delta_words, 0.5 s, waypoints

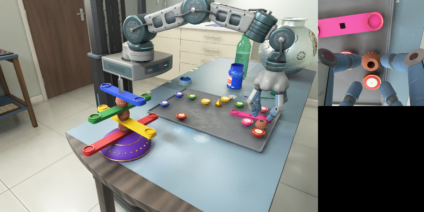R 383 377 704, 0 100 0, 18 0 -98, 50, tips 0 -34 157, 35 0 158, 0 34 158, -34 0 157. Base. Camera 458, 0 45 89, 100 1 0

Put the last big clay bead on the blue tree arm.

R right 1 down 47 away 1 tipaway 0 open 1t500500500i500500500m500500500r500500500 B500500500
